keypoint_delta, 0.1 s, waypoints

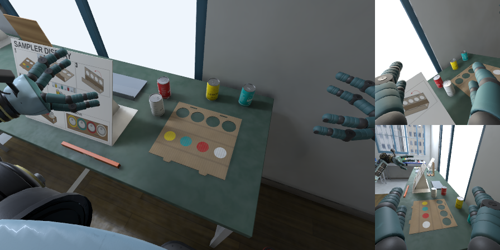R 294 269 268, -83 7 56, 55 -6 83, 112, tips 19 -66 131, 19 66 131, -19 66 131, -19 -66 131. L -264 277 360, 73 7 68, 60 40 -69, 112, tips 19 66 131, 19 -66 131, -19 -66 131, -19 66 131. Base. Head 24 52. Camera 582, -1 79 62, 100 1 0

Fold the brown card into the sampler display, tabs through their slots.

R494499501500501500500500500 L494503501500498500500499500 B490585507
